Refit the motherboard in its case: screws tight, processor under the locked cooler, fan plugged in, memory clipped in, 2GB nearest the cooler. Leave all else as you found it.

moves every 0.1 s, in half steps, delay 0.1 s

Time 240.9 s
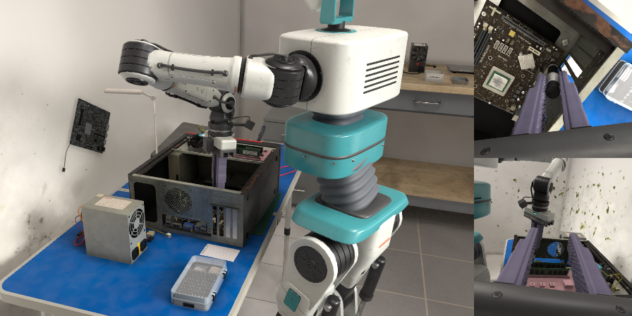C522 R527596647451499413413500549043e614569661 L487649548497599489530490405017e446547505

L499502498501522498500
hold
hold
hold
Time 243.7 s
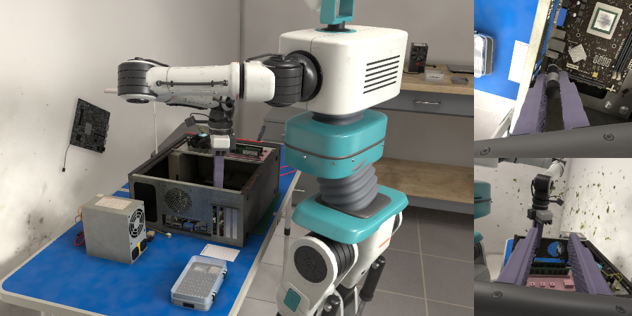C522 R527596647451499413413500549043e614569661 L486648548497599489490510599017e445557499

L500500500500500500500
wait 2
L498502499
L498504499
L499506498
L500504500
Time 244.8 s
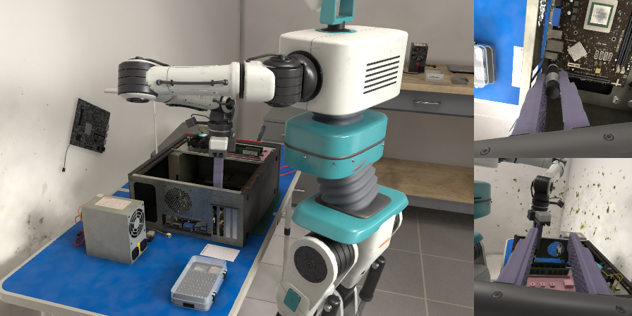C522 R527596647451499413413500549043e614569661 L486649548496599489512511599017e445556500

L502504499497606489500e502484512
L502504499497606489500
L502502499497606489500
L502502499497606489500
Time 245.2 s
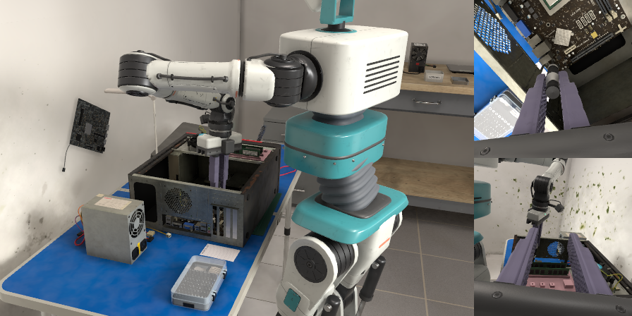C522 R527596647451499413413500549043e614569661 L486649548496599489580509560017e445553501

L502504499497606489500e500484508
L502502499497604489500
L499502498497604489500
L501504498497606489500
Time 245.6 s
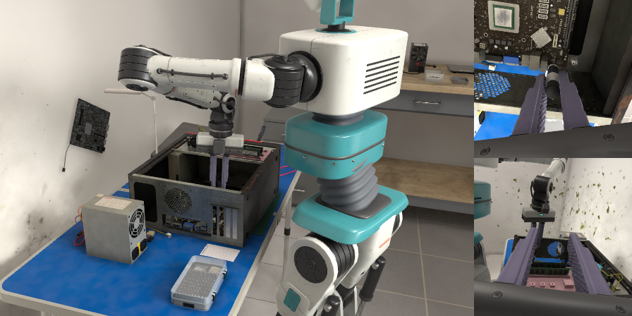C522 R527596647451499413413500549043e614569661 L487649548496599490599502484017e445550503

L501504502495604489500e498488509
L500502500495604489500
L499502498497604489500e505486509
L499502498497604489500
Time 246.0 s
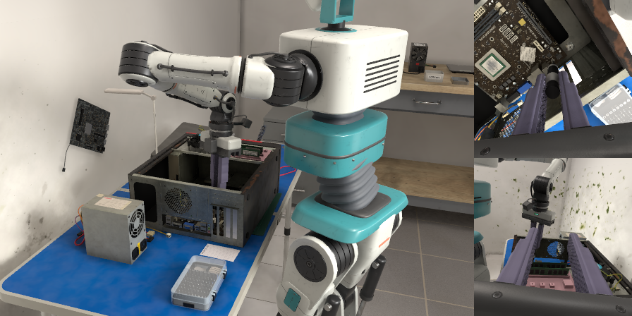C522 R527596647451499413413500549043e614569661 L487649548496599489557493418017e446548505

L498502501497598489500
L498504501498560492500
L500502500499520498500
hold
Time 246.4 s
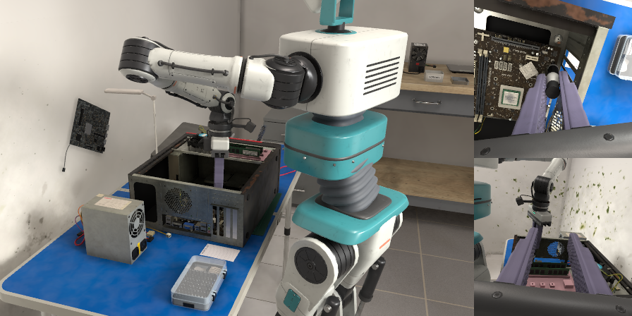C522 R527596647451499413413500549043e614570661 L487649548497599489504489401017e446546505

hold
hold
hold
hold
hold
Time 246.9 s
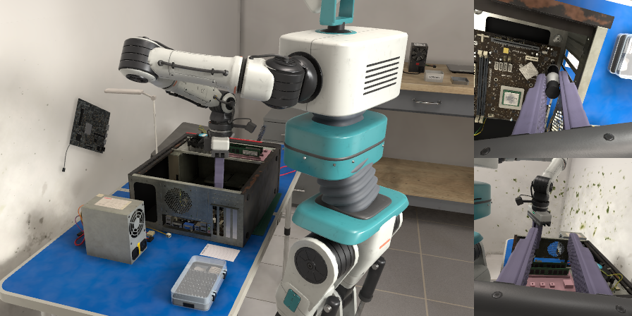C522 R527596647451499413413500549043e614570661 L487649548497599489504489401017e446546506

L501496502
L501490502501492502500
L501492502502456506500e500496500
L501496502503416510500e496502493
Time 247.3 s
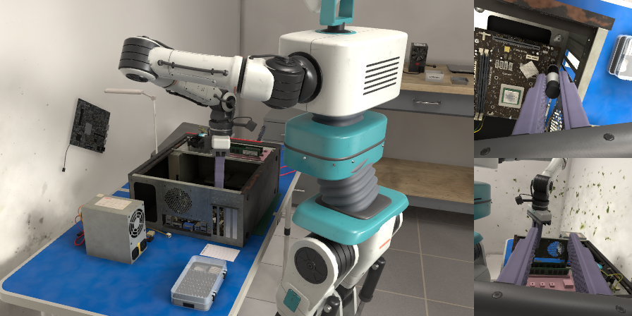C522 R527596647451499413413500549043e614570661 L487648548496599489511489401017e446546506

L499500498505400511500
L498500499505396511500e500508492
L501500502503396511500
L501500502503396511500
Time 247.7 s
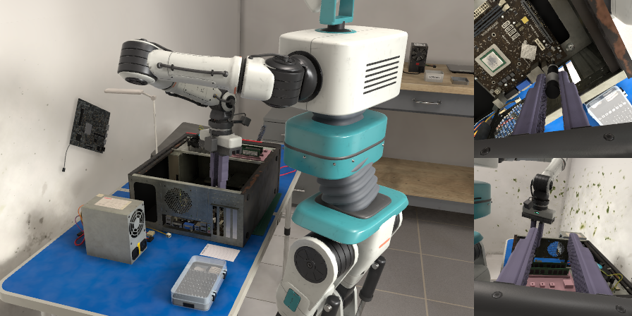C522 R527596647451499413413500549043e614569661 L487648548496599490576496436017e446547504

L499500502503396511500
L499500502503394511500e495508491
L500500500503394511500
L498500501503396511500e497508490
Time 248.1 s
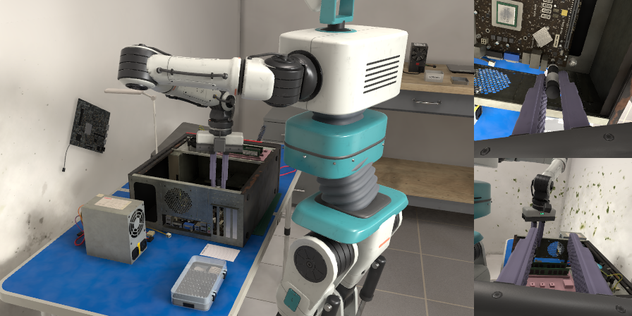C522 R527596647451499413413500549043e614569661 L487648549497599489599505510017e446550503

L498500499503396511500
L499500498503396511500
L500500500503396511500e498508492
L500500500503396511500
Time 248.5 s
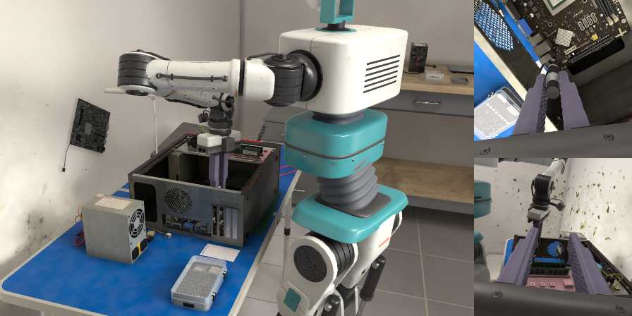C522 R527596647451499413413500549043e614569661 L486648548497599489562511578017e445553501

L500500500503396511500
L499500498503402511500e498510494
L499498498502440508500
L500498500501480502500
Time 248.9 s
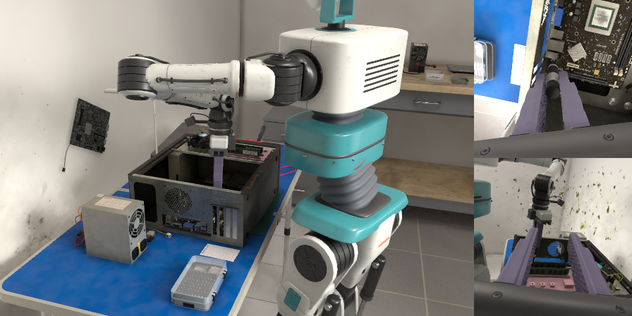C522 R527596647451499413413500549043e613569661 L486648548496599490493510599017e445555500

hold
hold
L500502500
L501506498
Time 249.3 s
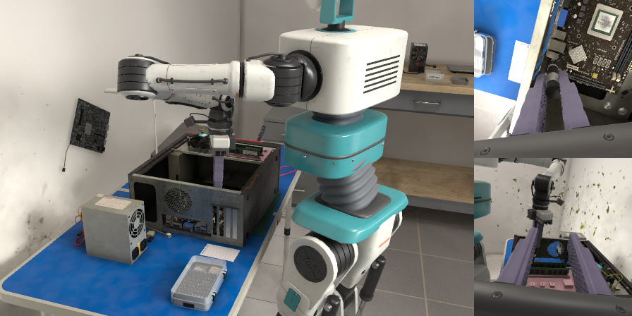C522 R527596647451499413413500549043e614569661 L486648548497599489489510599017e445555500

L501506498
L500506500
L498506501
L500508500
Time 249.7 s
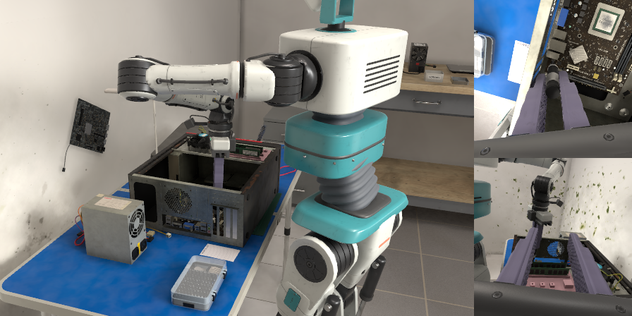C522 R527596647451499413413500549043e614569661 L486649548497599489490510599017e445556500

hold
hold
hold
hold
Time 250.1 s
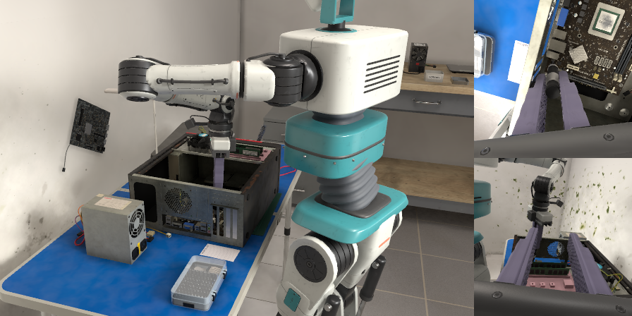C522 R527596647451499413413500549043e614569661 L486650548497599489490511599017e445556500

L500506500499544496500
Re502500499 L498508501497588490500e500490508
L498508501497604489500e500488508
L499506498498606488500e502486506
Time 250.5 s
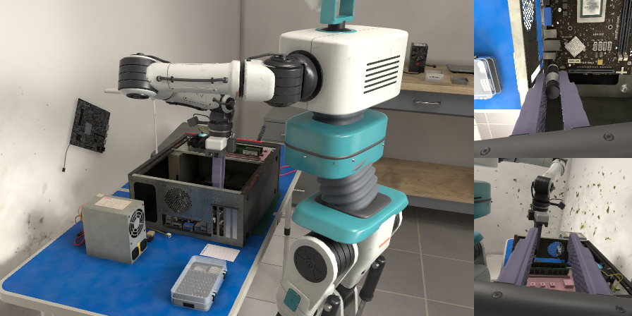C522 R527596647451499413413500549043e614569661 L486650548497599488531512594017e445555501

L499506498498606488500
L499508498498606488500
L501508502497606489500
L502508501497602490500e502490514
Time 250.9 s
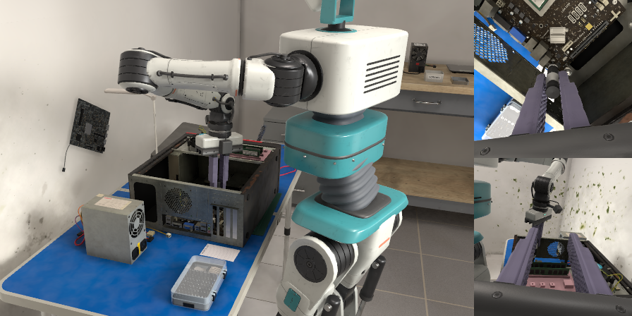C522 R527596647451499413413500549043e614569661 L486650548497599489590508543017e445552502

L501506498500578492500e501488504
L501506496500550494500
L499508498498538494500
L500506500496536495500
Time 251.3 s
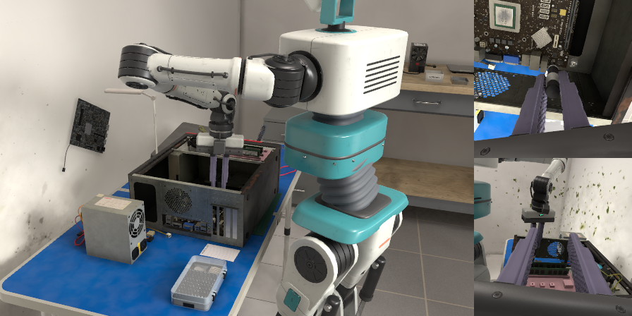C522 R527596647451499413413500549043e614569661 L487650548496599490600503493017e446549504

L501506498499536496500
L501506498499540496500
L501506498498564492500
L499506498497590489500e502488506
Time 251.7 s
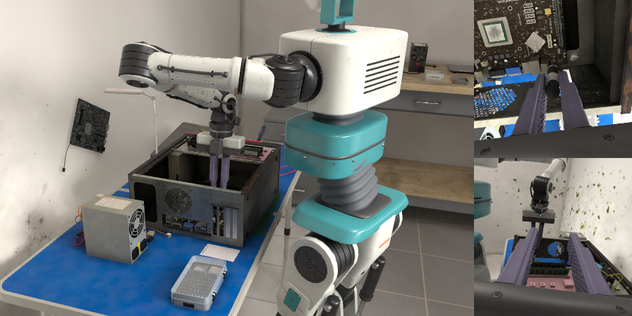C522 R527596647451499413413500549043e614569661 L487650548496599489593500463017e446549505

L499506498496604487500
L501508498497606489500
L501508498497606489500e495512491
L499506498497598489500
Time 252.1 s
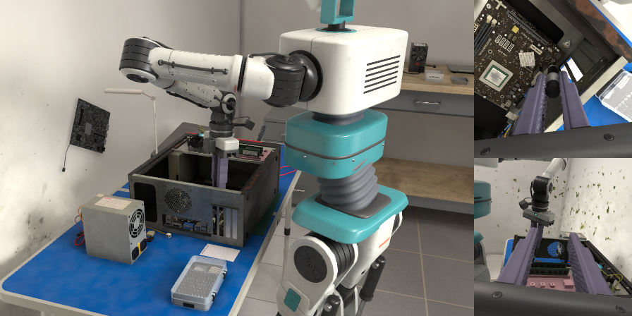C522 R527596647451499413413500549043e614569661 L487650548496599489540492409017e446546506

L499506498498562492500
hold
hold
hold
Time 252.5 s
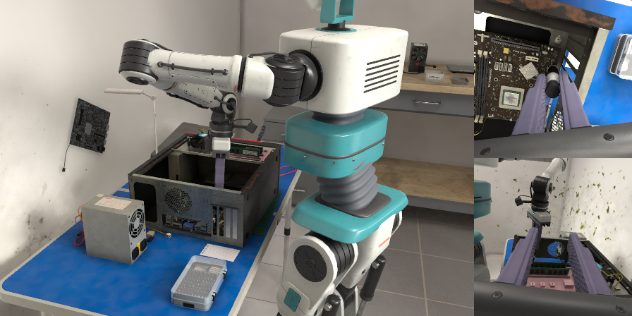C522 R527596647451499413413500549043e614569661 L487650548496599489504489401017e446547506

hold
hold
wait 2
L500498500
L498492499502494499500
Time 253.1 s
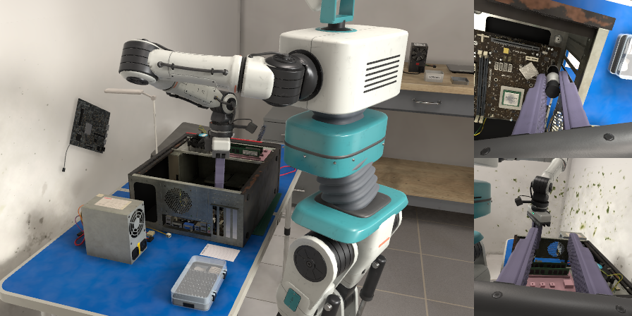C522 R527596647451499413413500549043e614569661 L487650548496599489504489401017e446547506

L498492501503456503500
L501496502503416510500
L502500501503400511500e500508500
L499500502503396511500
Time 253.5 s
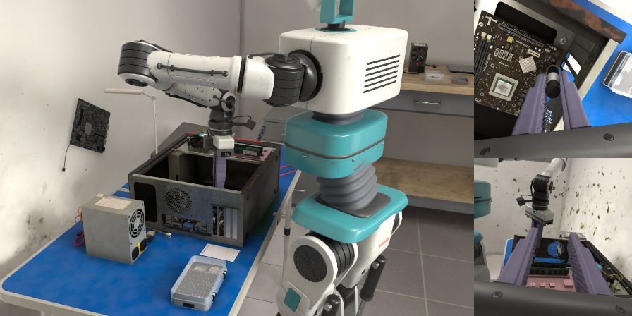C522 R527596647451499413413500549043e614569661 L487649548497599489536491407017e446548504

L499500502503396511500
L498500501503396511500e498510494
L500500500503396511500
L499500502503396511500
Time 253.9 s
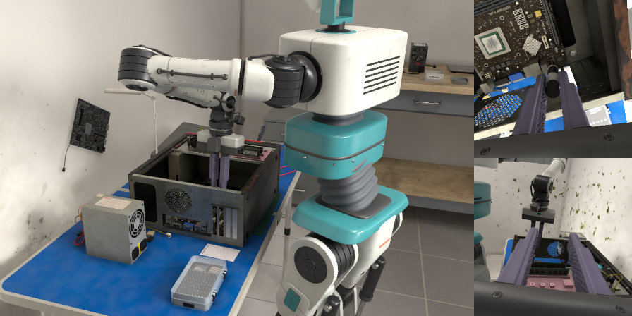C522 R527596647451499413413500549043e614569661 L487649548496599489592499461017e446550503

L498500501503396511500e498508492
L498500499503394511500
L498500499503394511500
L499500498503396511500e499510490
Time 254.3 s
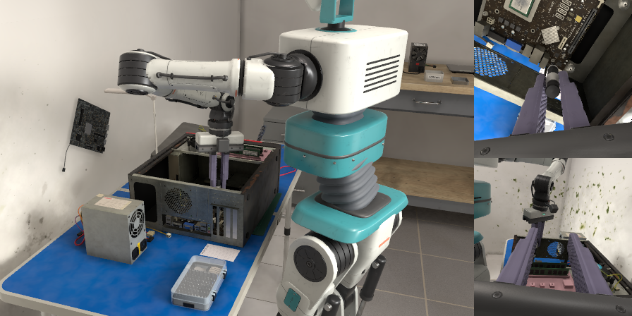C522 R527596647451499413413500549043e614569661 L486648549497599489592507539017e445553502

L502500499504396513500
L501500498503396511500
L500500500503396511500e498508494
L499500498503402511500
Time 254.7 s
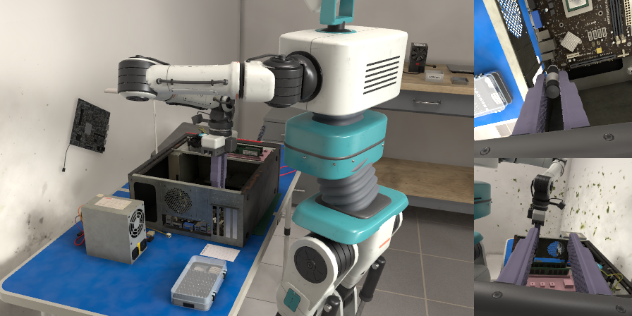C522 R527596647451499413413500549043e614569661 L486649548497599489536511593017e445556499

L501500498502440508500
L500500500501480502500
hold
hold
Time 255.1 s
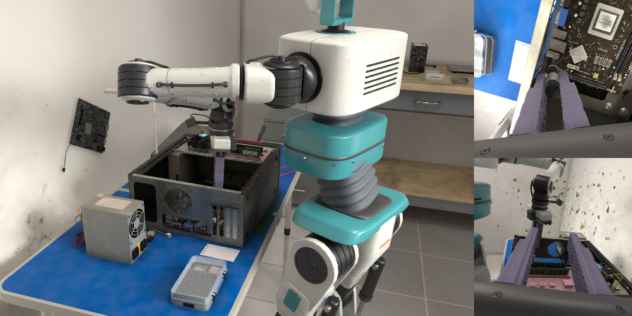C522 R527596647451499413413500549043e614570661 L486649548496599489489510599017e445557499

L498500501
L496502499
L498504499
L500506500
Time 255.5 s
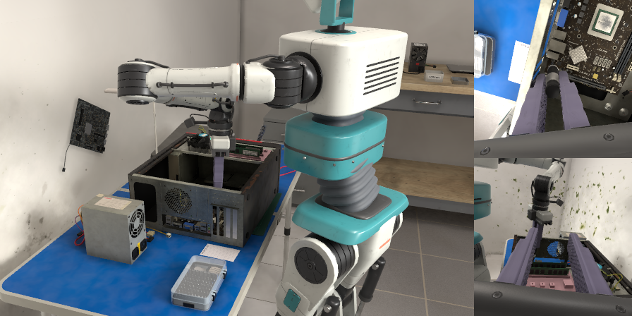C522 R527596647451499413413500549043e614570661 L486649548496599489490510599017e445557499

L500506500
L500508500
hold
hold
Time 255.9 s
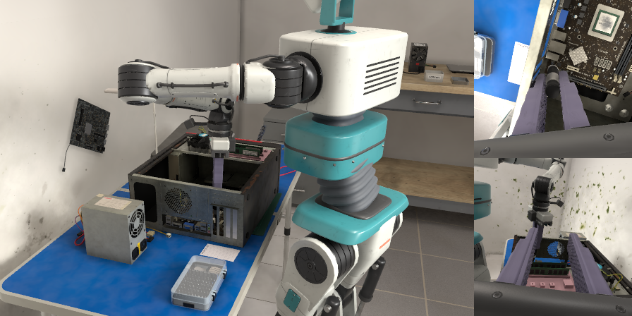C522 R527596647451499413413500549043e614570661 L486650548496599489490510599017e445558499

hold
L498508501498544494500
L501508502497588490500e498488507
L501508502497604489500e499484511
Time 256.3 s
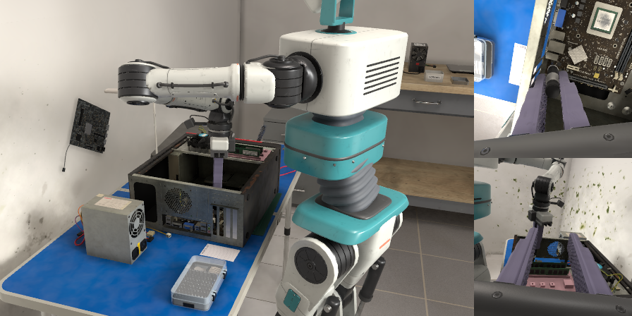C522 R527596647451499413413500549043e614570661 L486650548497599489503511599017e445558499

L498500501500496500500
L499500498
hold
hold
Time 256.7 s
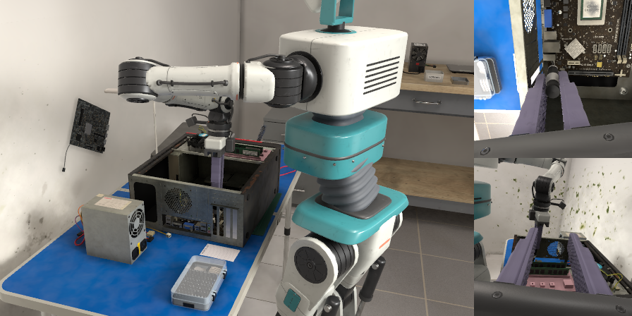C522 R527596647451499413413500549043e614569661 L486650549497599489519512597017e445557500

hold
hold
hold
L500504500
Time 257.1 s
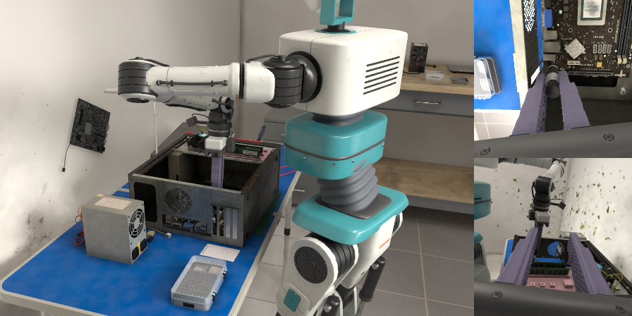C522 R527596647451499413413500549043e614569661 L486650548496599489520512597017e445557500

L500506500499506498500
L500506500498544494500
L501506502497576490500
L502506499498558494500
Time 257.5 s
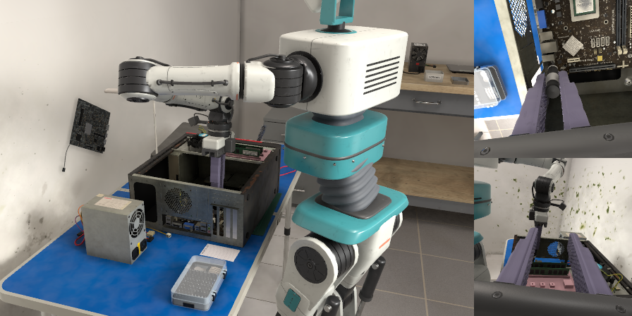C522 R527596647451499413413500549043e614569661 L486650549497599489540512591017e445556500

hold
hold
L498506501499504498500
hold
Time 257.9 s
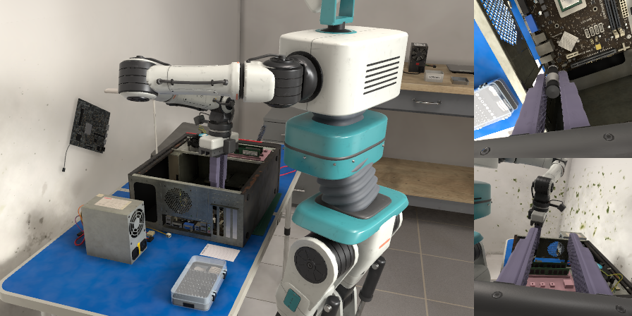C522 R527596647451499413413500549043e614569661 L486650549496599489556511582017e445556501

hold
hold
L500498500
L502492499501492502500
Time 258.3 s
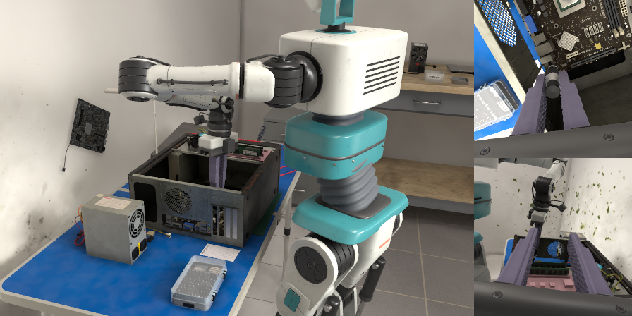C522 R527596647451499413413500549043e614569661 L486650549497599488557512582017e445556501

L500492500502456506500e499496496
L499494498503416510500e498500492
L499498496503398511500
L497500497503404510500
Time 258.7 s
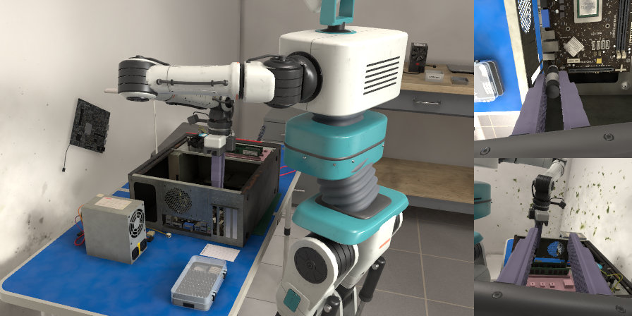C522 R527596647451499413413500549043e614570661 L486648548496599489516512598017e445556500

L498500501502440506500
L500500500e501498504
R500502500 Le499490504
L500500500500500500500
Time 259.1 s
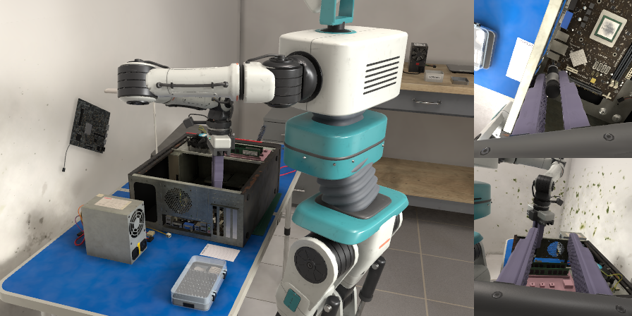C522 R527596647451499413413500549043e614569661 L486648548497599489480511597017e445557499

hold
hold
L498500501
L498500499
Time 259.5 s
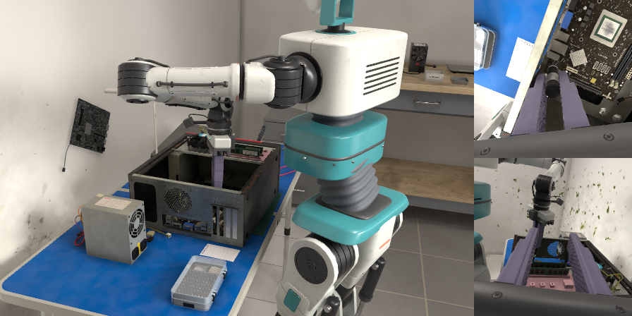C522 R527596647451499413413500549043e614570661 L486648548497599488480511597017e445557499

L497502497
hold
L500504500
L500504500
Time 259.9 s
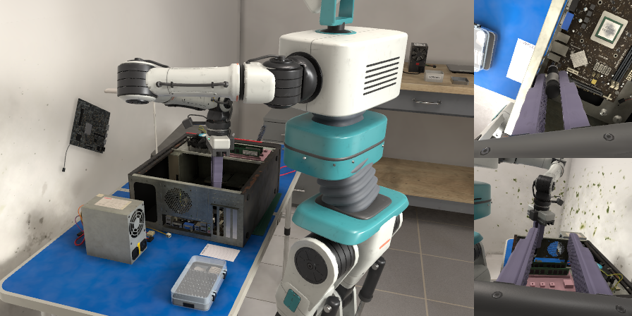C522 R527596647451499413413500549043e614570661 L485649548497599489480511597017e445557498

hold
hold
L500502500
hold
L500502500
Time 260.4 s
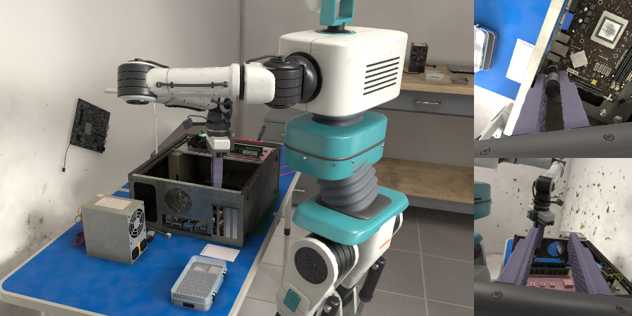C522 R527596647451499413413500549043e614570661 L485649548497599489480511597017e445557499

hold
hold
hold
hold
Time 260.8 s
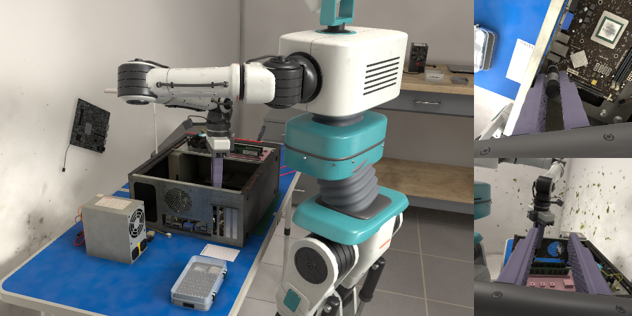C522 R527596647451499413413500549043e614570661 L485649548497599488480511597017e445557499

hold
L500502500
L500504500
hold
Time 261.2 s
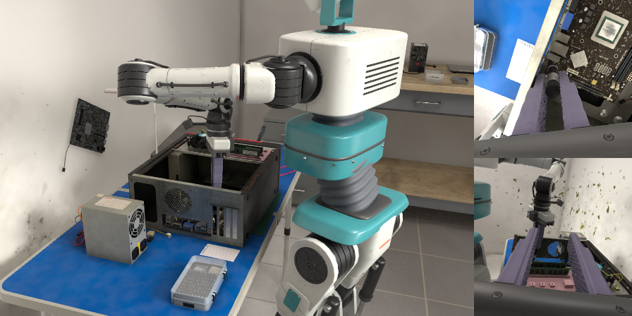C522 R527596647451499413413500549043e614570661 L485649548497599488480511597017e445557499

hold
hold
hold
hold
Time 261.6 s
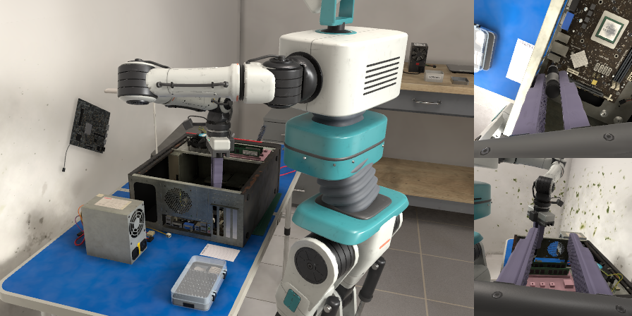C522 R527596647451499413413500549043e614570661 L485650548497599488480511597017e445557499

hold
hold
hold
hold
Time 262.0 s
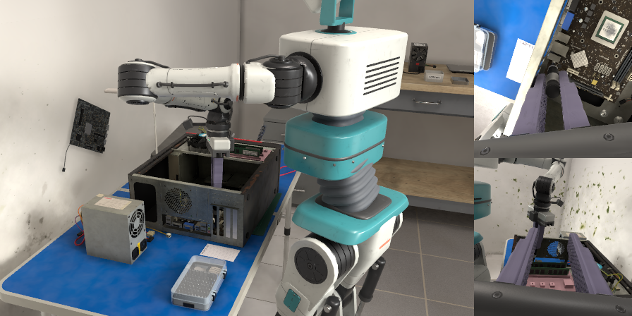C522 R527596647451499413413500549043e614570661 L485650548497599488480511597017e445557499

hold
hold
L500502500
hold
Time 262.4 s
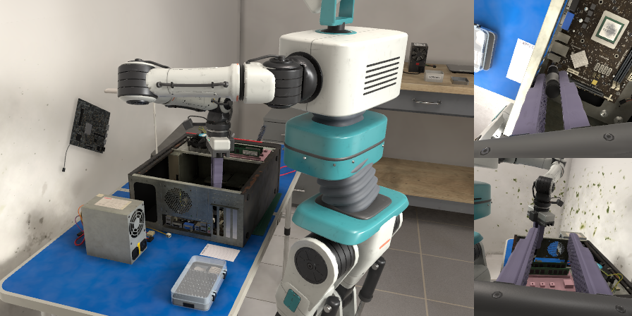C522 R527596647451499413413500549043e614570661 L485650548497599488480511597017e445557499

hold
hold
hold
hold
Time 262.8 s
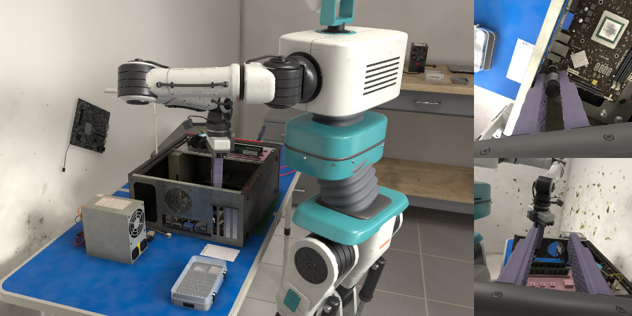C522 R527596647451499413413500549043e614570661 L485650548497599488480511597017e445557499

hold
hold
hold
hold
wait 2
